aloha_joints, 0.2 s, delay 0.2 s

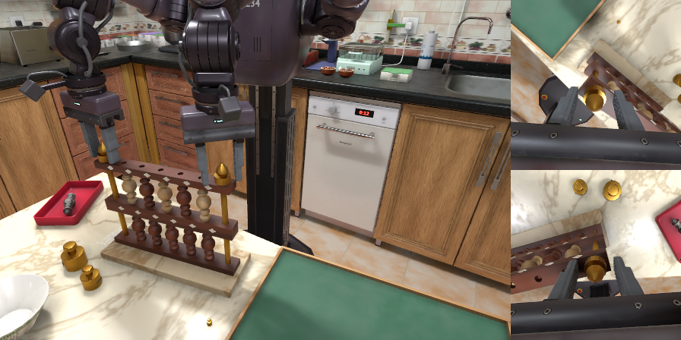R joints 115 26 -116 90 -75 22 162, 528 -133 238, 0 0 -100, -18 -98 0, 46. L joints 127 18 -134 94 -56 33 -164, 525 122 239, -1 0 -100, 56 -83 0, 46. Torso joints 752. Base. Camera 948 349 512, -82 -32 -48, -36 93 -1
[2.215, 0.311, -2.346, 1.636, -0.986, 0.573, -2.858, 0.42, 2.001, 0.456, -2.029, 1.572, -1.306, 0.380, 2.829, 0.42, 0.752, 0.000, 0.000, 0.000]

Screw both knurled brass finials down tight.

[2.187, 0.343, -2.297, 1.636, -1.037, 0.538, -2.612, 0.42, 2.021, 0.442, -2.055, 1.576, -1.290, 0.394, 2.569, 0.42, 0.752, 0.000, 0.000, 0.000]
